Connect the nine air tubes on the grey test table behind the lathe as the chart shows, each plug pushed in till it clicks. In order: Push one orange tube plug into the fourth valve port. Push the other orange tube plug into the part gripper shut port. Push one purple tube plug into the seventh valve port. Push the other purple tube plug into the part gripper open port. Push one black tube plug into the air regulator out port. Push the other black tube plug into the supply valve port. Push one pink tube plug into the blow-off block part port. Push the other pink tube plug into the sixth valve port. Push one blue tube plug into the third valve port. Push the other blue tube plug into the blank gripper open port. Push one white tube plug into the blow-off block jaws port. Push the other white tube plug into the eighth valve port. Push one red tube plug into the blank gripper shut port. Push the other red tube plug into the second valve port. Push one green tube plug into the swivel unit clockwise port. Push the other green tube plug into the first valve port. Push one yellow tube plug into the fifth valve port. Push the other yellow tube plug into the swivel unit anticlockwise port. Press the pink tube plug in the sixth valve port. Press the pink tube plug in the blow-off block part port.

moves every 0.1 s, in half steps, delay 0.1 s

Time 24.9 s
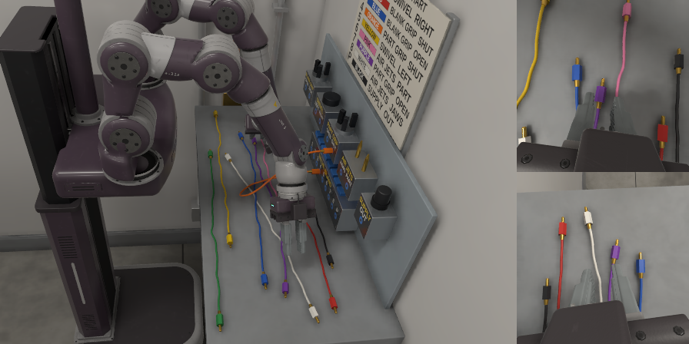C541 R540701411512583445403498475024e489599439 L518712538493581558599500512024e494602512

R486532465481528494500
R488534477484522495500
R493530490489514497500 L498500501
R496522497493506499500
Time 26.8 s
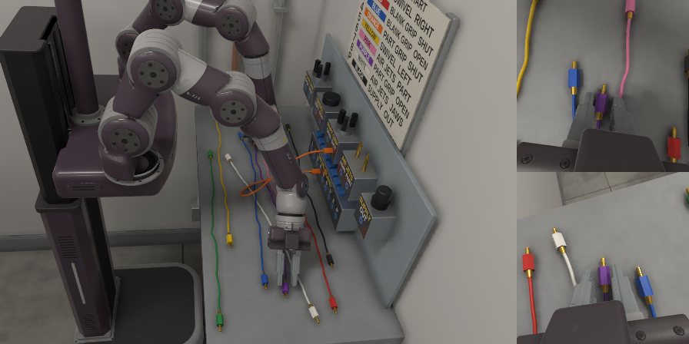C541 R538717401501574433400500499024e498617438 L517718542493581558599500511024e496606514

R498506501 L497508499
R498502501
L498500501
L498500501
R498498501500502500476 L498500501500500500476
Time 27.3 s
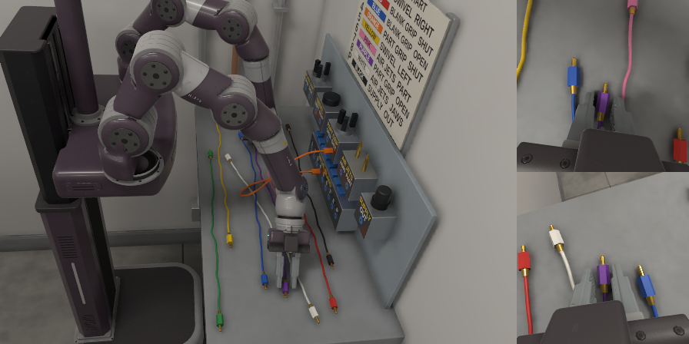C541 R538718401501574433400500499024e498619438 L517720542494581558599500511024e497608513

hold
R498498501500500500500
hold
hold
hold
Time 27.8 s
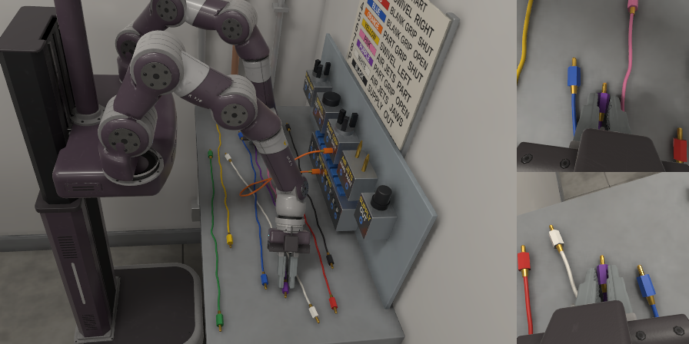C541 R538718401501574433400500499014e499619438 L517720542493581558599500511015e497609513

R496488500502500499500 L496486500
R491474500503498501500 L491468500497502499500
R482454500504496500500 L479446500496504500500
R473440501507492501500 L466434500494508501500
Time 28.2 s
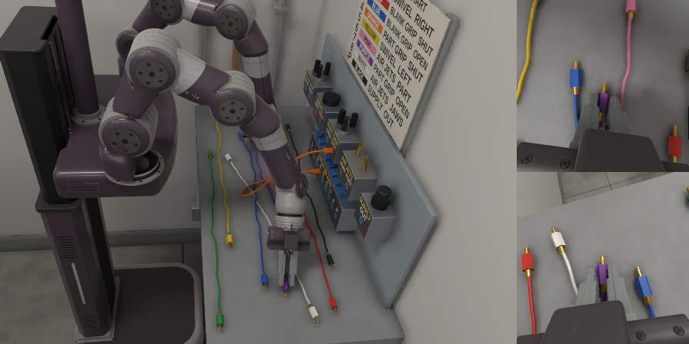C541 R537715401502575434400500498014e497616438 L516716541495582557600500510015e495605514

R462434505512488501500 L452432496491512500500
R453440509515482503500 L444438493489516501500
R459446517516476505500 L456444490488522502500
R477448524514470506500 L476448485486526503500
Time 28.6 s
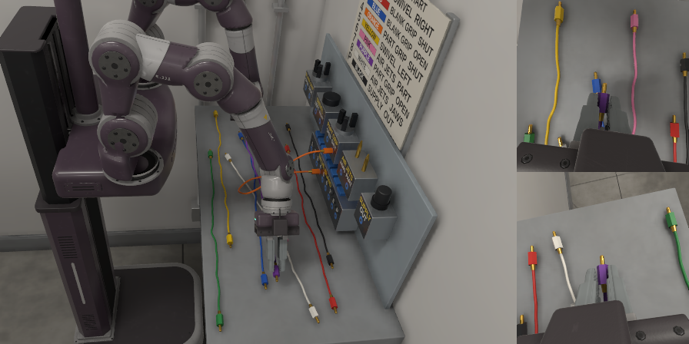C541 R529703402509581442401501486014e486602436 L506703540500585552600500499015e485590516

R493450529514468506500 L496450484487530505500
R501450531514466506500 L506450481488532504500
R504450532514464506500 L511450478488532504500
R504450532514462506500 L513450477488532504500
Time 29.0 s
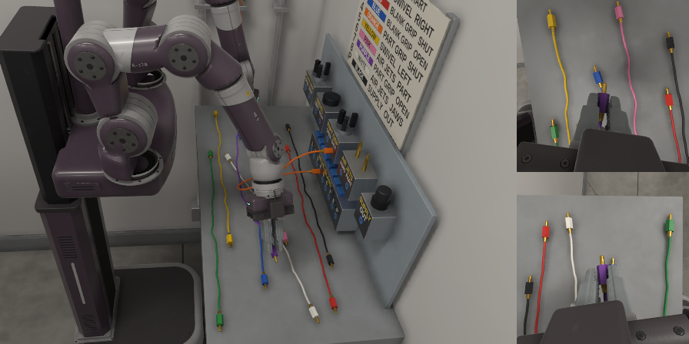C541 R528693408518587453407500463014e476590435 L506693536509590542597501477015e474579518

R504458537514462506500e483468498 L516454475488532504500e479456507
R506468545512462505500 L522460470490534503500
R509480554509462504500 L531470465493534504500
R510492561506460503500 L540476460495536503500
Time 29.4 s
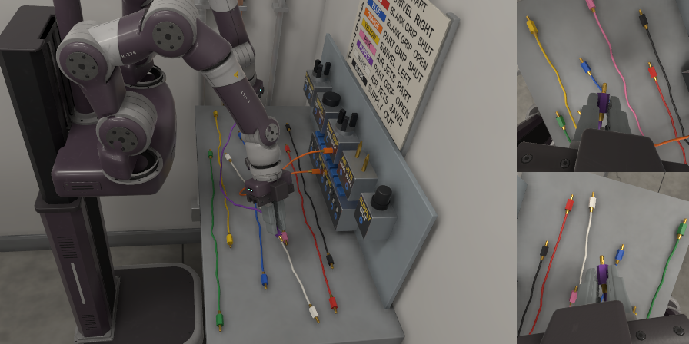C541 R529685417526591467420501440014e470581435 L510684530516593532589501455015e469570520

R510500565504460503500 L543480457496536502500
R510502570503460501500 L546480455497536499500
R508502570502460499500 L546478455499536498500
R507502569501458497500 L544478456501536497500
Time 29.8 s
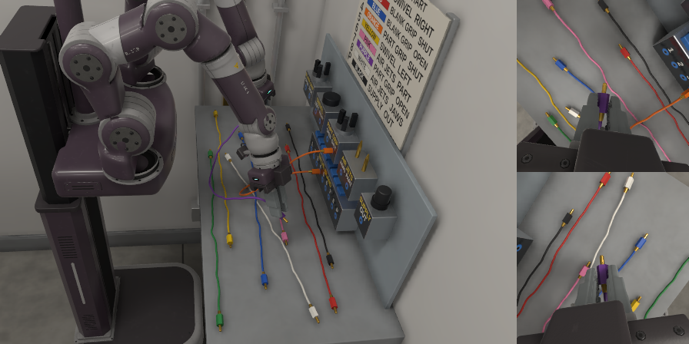C541 R531685430532592477440501420014e469578438 L520680521522594525574500433015e469568518

R507502569502458495500 L542478455503534496500
R507502569501460493500 L542480455503534494500
R506502567500460491500 L542478455502534492500
R504502566499460489500e520488521 L540480456504534491500e498500496
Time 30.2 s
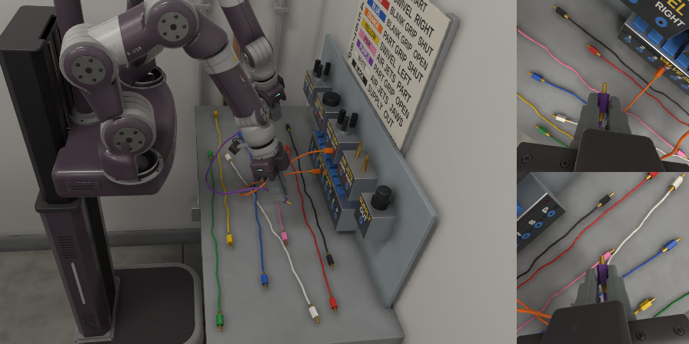C541 R533685444541590487465502406014e468579441 L529675512531593521555500417015e470568515

R504502566501462488500e509496518 L540478456504534491500e501504488
R505504565501462486500e495512512 L539480459505532488500e502504490
R512508557500464484500e493524508 L536482461504530486500e502502490
R518516551500468484500e505530509 L531486465504530486500e502500495
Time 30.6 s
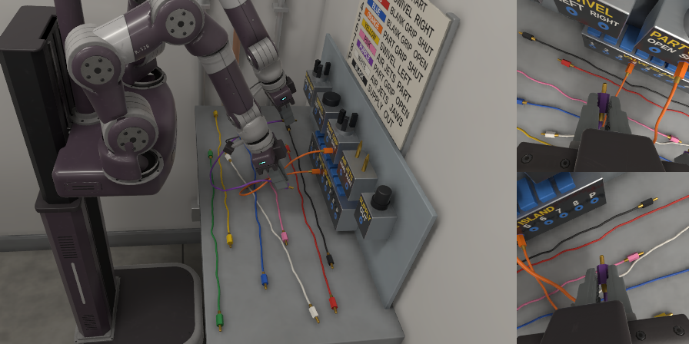C541 R535686457552585498492503400014e470579444 L538672503541590515534500406015e470569513

R538534545502472483500e514556506 L527496479504526486500e504500495
R557552535504476482500 L524506489501522486500
R569562527505480484500e536588503 L519512497502516487500e505508502
R570564521503482485500 L513512500501514488500
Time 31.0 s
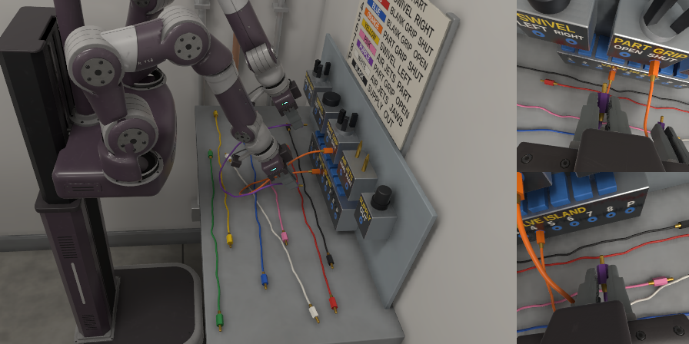C541 R544695465561579510511504401014e473590446 L544672499552585509517500401015e472570512

R562558519503488489500 L509514500501510493500
R551546516502496492500 L507510501500506496500
R535532511 L503506501
R520520507 L501502502
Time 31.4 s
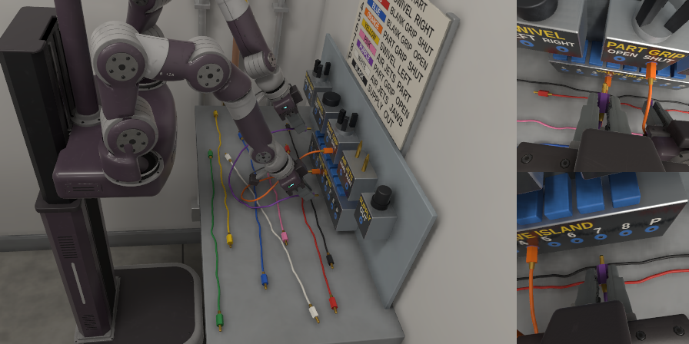C541 R557706469565575515517504402014e483604448 L546675499556582506511500401015e473573512

R508508502
L498498501e493510504
Le492510502
Re486512494 Le498504501
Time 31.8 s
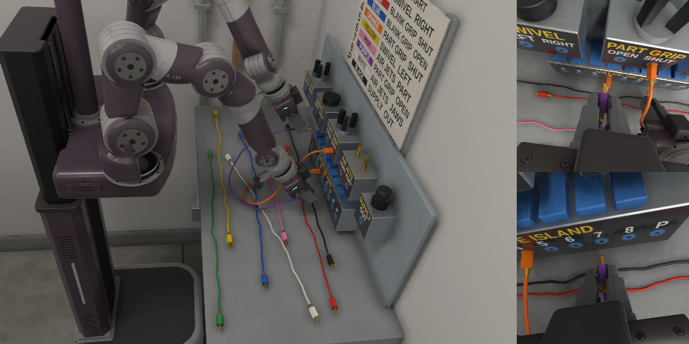C541 R559708470565574515517505402014e485608449 L546675499557582506511500401015e473574512

hold
hold
hold
hold
hold
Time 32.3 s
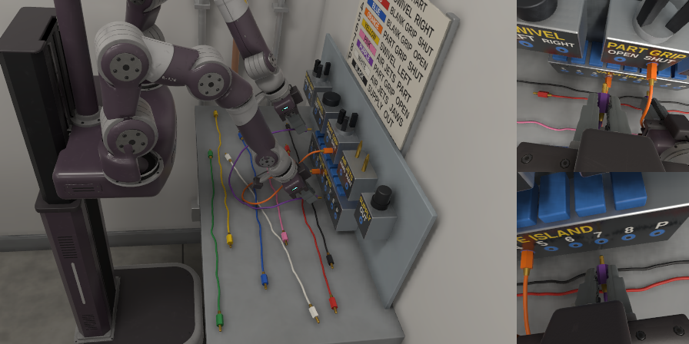C541 R559708470565574515518505402014e483609448 L546675499557582506511500401015e472574512

R500496500
R504494500
R504494500
hold
R498498501
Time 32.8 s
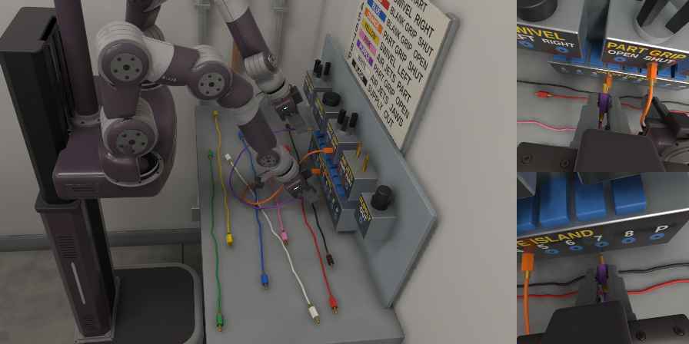C541 R560708469565574515518505402014e484609448 L546675499557582506511500401015e472574512

hold
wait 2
R502498499
R505498497496500500500
R508496498491502500500
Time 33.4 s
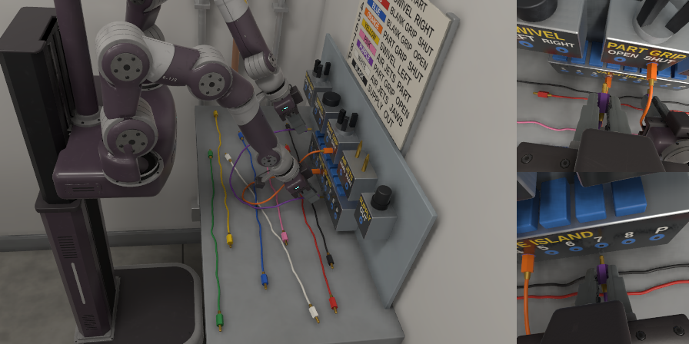C541 R560708469565574515518504402014e484609448 L546675499557582506511500401015e472574512

R506496499491502500500
R507496501
R510498502
R510498502
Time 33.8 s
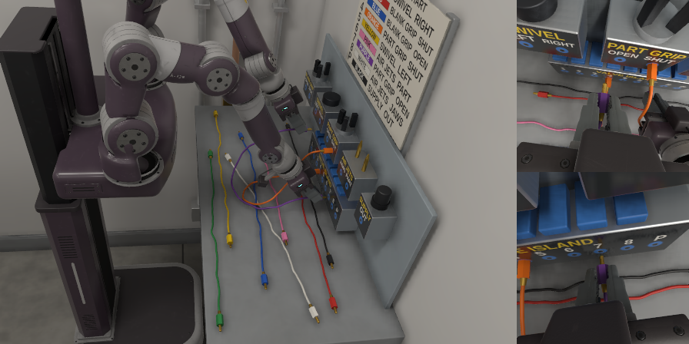C541 R562707469565575511517500401014e487607450 L546675499557582506511500401015e472574512

R510496502
R510496502
R512498501
R512498501
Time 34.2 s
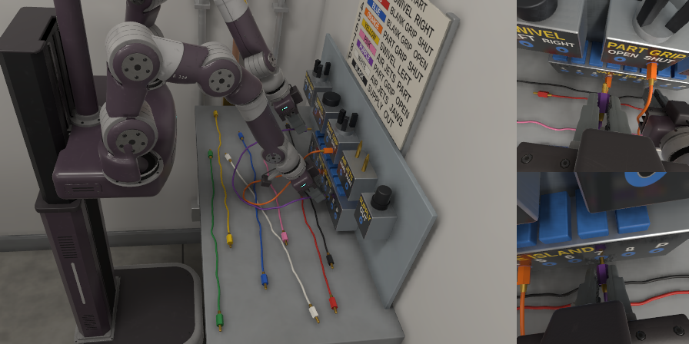C541 R564707470565575511517500401014e488608450 L546675499557582506511500401015e472574512

R514498501
R515498503
R517498502
R520498503
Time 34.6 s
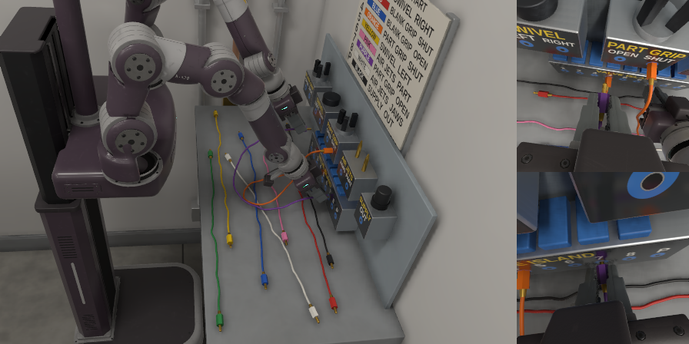C541 R566707470564576511517500401014e490608450 L546675499557582506511500401015e472574512

R524496503500500496500
R527496504
R524496503
R530496505
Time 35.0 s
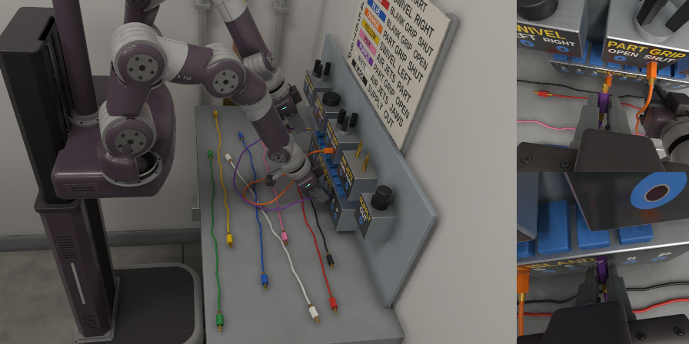C541 R567707470564576511517499402014e491609450 L546675499557582506511500401015e472574512

R534496504
R504502500500500500500
hold
hold
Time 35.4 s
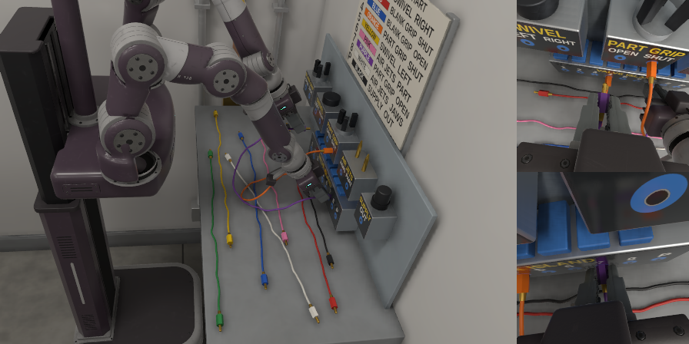C541 R567707470563577511517500402014e492608450 L546675499557582506511500401015e472574512

hold
hold
hold
R503500501500500500510
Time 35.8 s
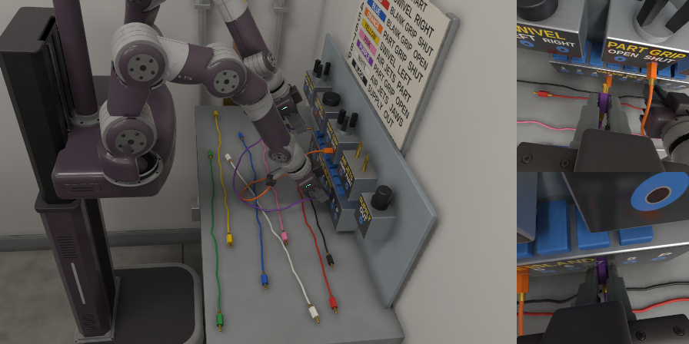C541 R567707470563577511517500402014e491608450 L546675499557582506511500401015e472574512

R500500500500500500506
R496496500
R488488499e483494498 L499500498
R475468495500502500503e470478491 L503506489
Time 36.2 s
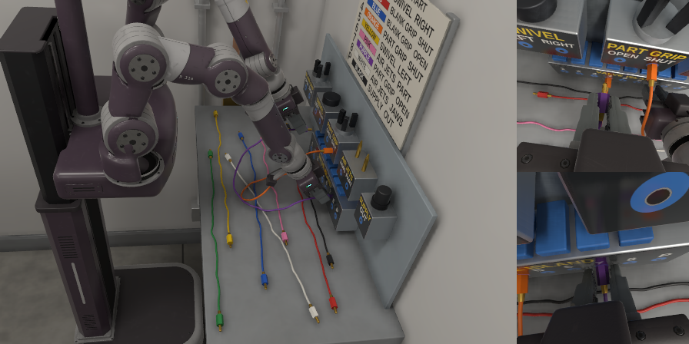C541 R567707470563577511517500402020e491608450 L547675499556582506511500401015e472574512

R463450490 L515512481
R455430483500504504500 L527518479
R450418475500508509500 L535520481
R448408471498510510500 L531516490
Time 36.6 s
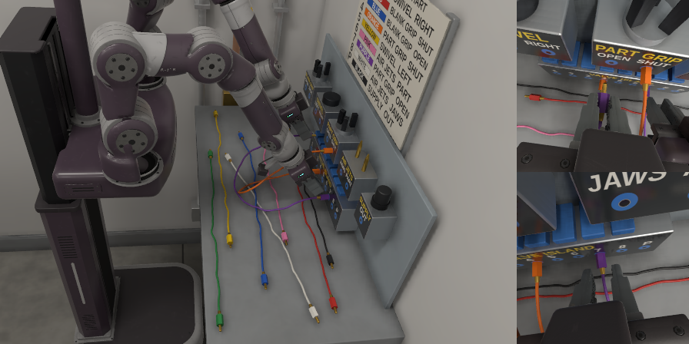C541 R559696467562578510515500401023e484600448 L551678495556582506511500401015e476577510

R445404470497510511500 L521508498
R448408467498510513500 L508502502
R453418459499512514500
R470444444499514514500 L498498501
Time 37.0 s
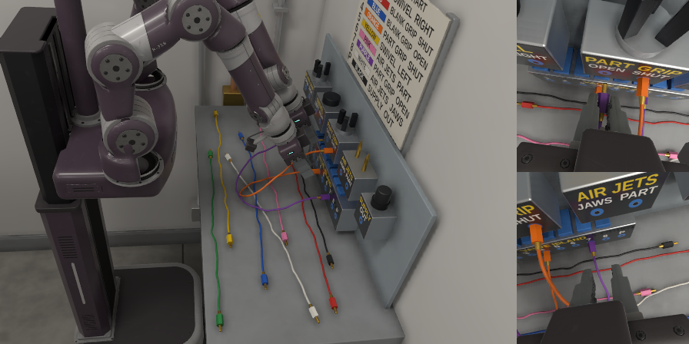C541 R548677460556582505508500400023e477577445 L555680494556582506511500401015e480580509

R486468431499514514500
R499488435498512513500
R503496451498510510500
R502500474
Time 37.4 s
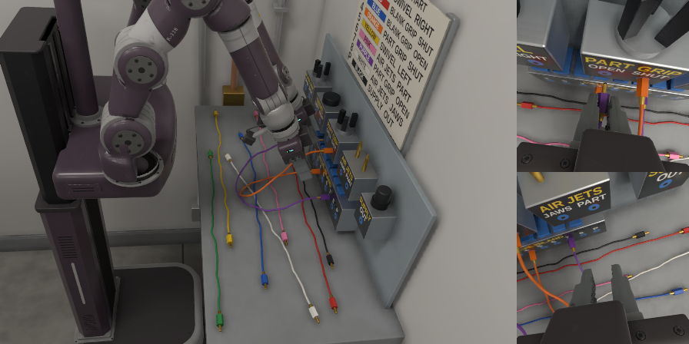C541 R546671447549587500499500400023e478564441 L555680494557582506511500401015e480580509

hold
R496498500
hold
hold
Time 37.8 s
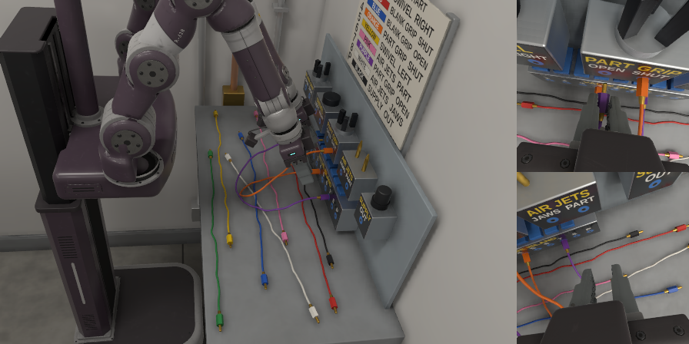C541 R546671445547588499498500400023e480563440 L555680494557582506511500401015e480580509

hold
L502498504500498500500
L505496504
L506496503500498500500
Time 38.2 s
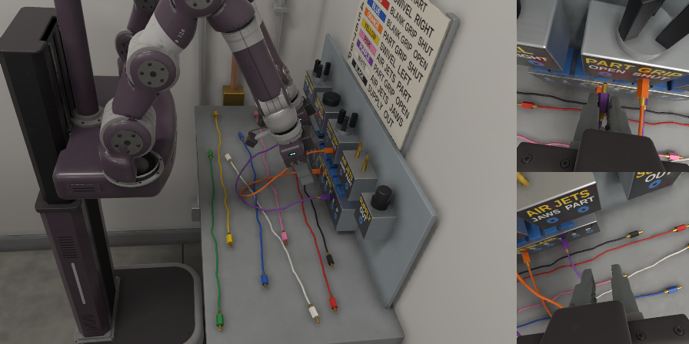C541 R546671445547588499498500400023e480563440 L555680495556582507512500401015e480580509

L508496502500498500500
L508496502
L508496502
L509498504
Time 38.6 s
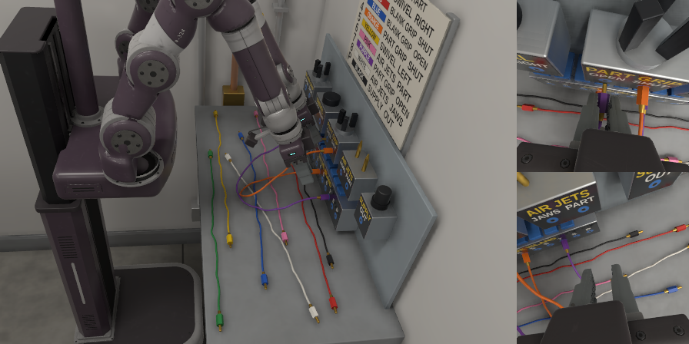C541 R546671445547588499498500400023e480563440 L557680495556582507513500401015e482580509

L511498503
L511496503
L511496503
L514496504
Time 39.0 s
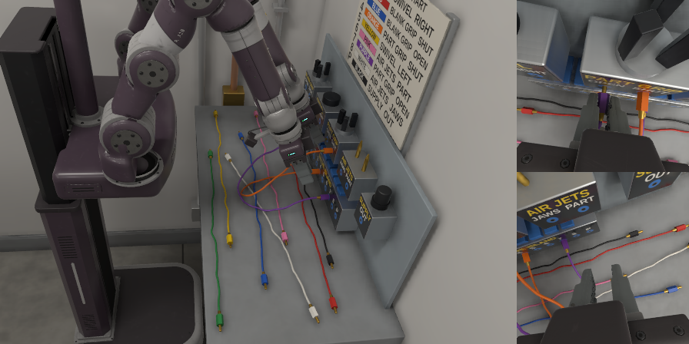C541 R546671445547588499498500400023e480563440 L559680495556583507513500401015e483581509

L515496503
L515496503
L518496504
L523496506
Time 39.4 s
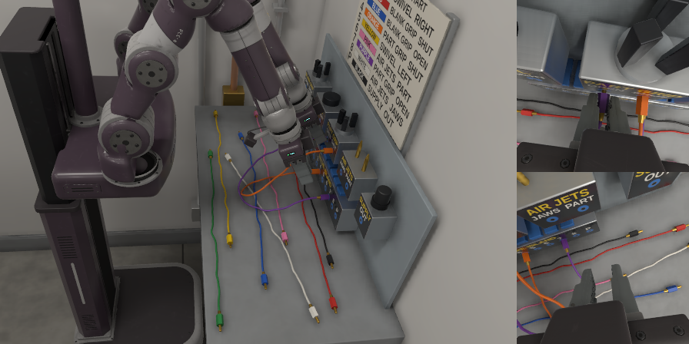C541 R546670445548588499498500400023e480564440 L560680495555583507513500401015e485581509

L526496506
L523496506
L528494505
L532494505
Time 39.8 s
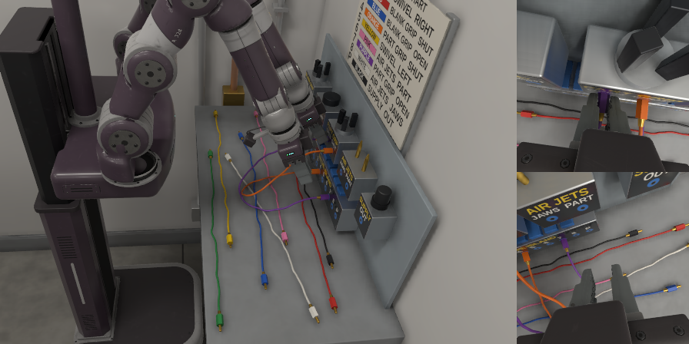C541 R545670445548588499498500400023e480564440 L561680496555584507512500401015e486582509

L505502502500500500500
hold
hold
hold
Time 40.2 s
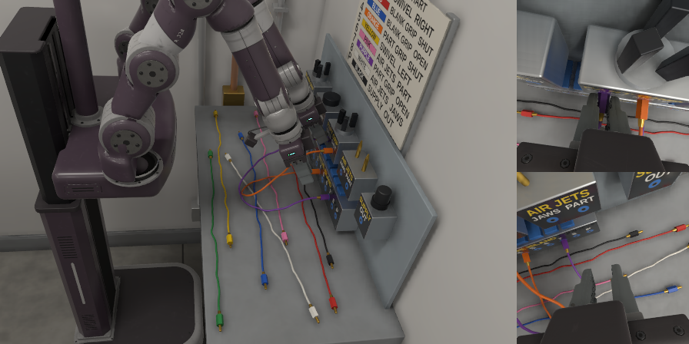C541 R546671445547588499498500400023e480564440 L561680496554584507512500401015e486581509

L506502503
hold
R503500501500502500505 L504502503500500500510
R507502496499506503500 L501500502500500500506
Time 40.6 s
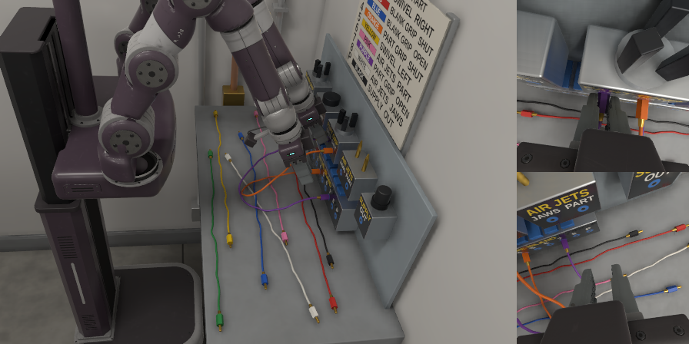C541 R546671445547588499498500400023e480564440 L561680496554584507512500401017e486582509

R513508491498512505500 L494498501
R522514481500520509500 L491494500
R525518475500528513500 L488484499500500500508
R528522471500534513500 L479468502500498500500
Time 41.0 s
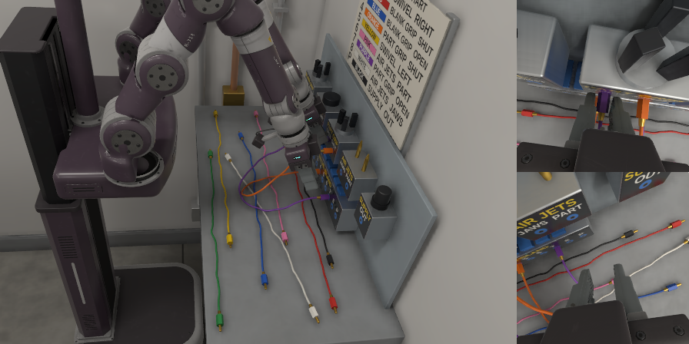C541 R550673442542590494487499401028e484565440 L561680496554584507512500401021e485581509

R530526471501536511500 L472458508499492503500
R532526467501538506500 L469460526498484510500
R532526467501540502500 L472474545499476514500
R535526468500540500500 L479498563499470514500
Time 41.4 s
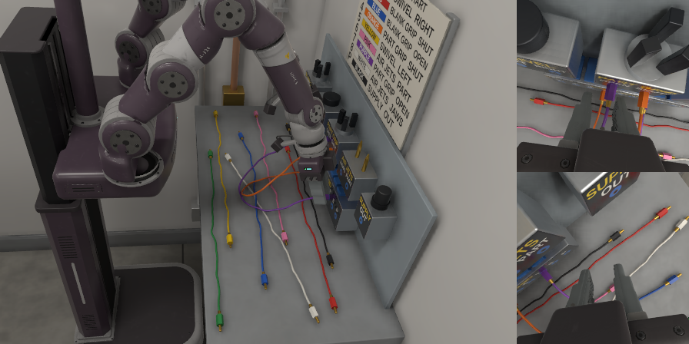C541 R556679436532593485462499408028e493571440 L556672499550586510520500402029e480575511

R533526469496540497500 L484518576498464513500
R531526470494538494500 L487532582497462511500
R528528471493538490500 L487538582498462508500
R520538478490536490500 L486540580500462504500
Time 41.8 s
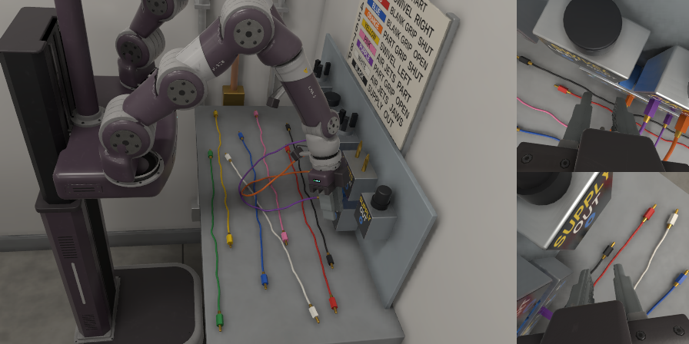C541 R563685429529593475438498422028e502578440 L553676514539590519544501410029e482575515

R512550484486534487500 L485542578501462502500
R504564491484532483500 L482544577500460500500
R499572498483530482500 L482544577502460499500
R494574501483526484500 L487544577505462497500
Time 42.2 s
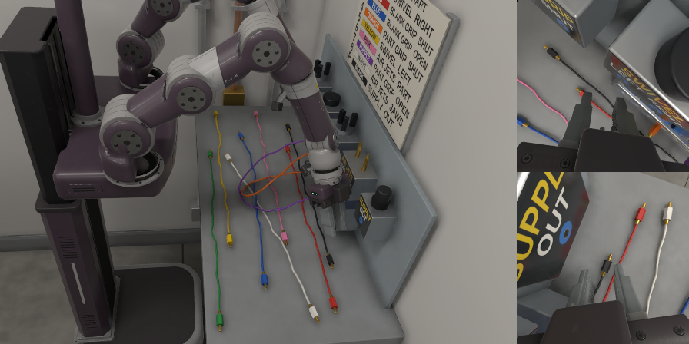C541 R566697426528587460420498440028e510588443 L551686530530591529567501426029e487580520

R494566501486522487500 L490542575506462494500
R496548502493514490500 L487542573510464493500
R496528502497506495500 L482540568511464492500
L480538565513466491500
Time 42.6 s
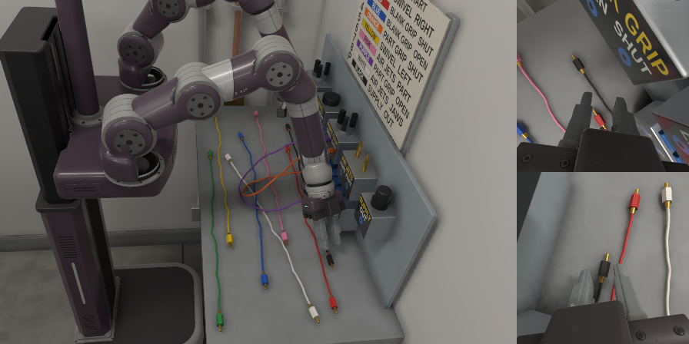C541 R566709426528581449413500451028e517601449 L549695546524588541584502446029e493587524

R498502501 L481534562517466489500
L484536559519468490500
L490536553520470491500
R497498499e500500500 L496540539520474491500e536556499
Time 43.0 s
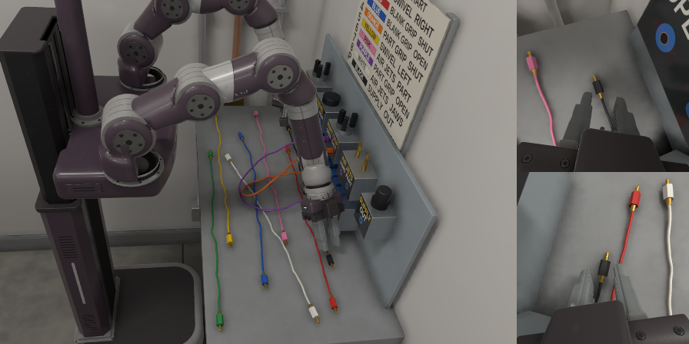C541 R566710426529581449413500451028e517603450 L545703559518581555595501468029e497596527

L499540523518480491500
L503532510512490493500
L504520503505496497500
L503508501
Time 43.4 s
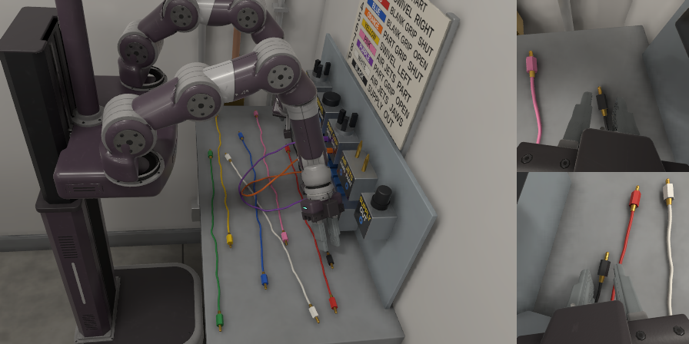C541 R566710426529581449413500451028e517603450 L546711563514575565598500480029e503606526

L498502501502500499500
hold
hold
hold
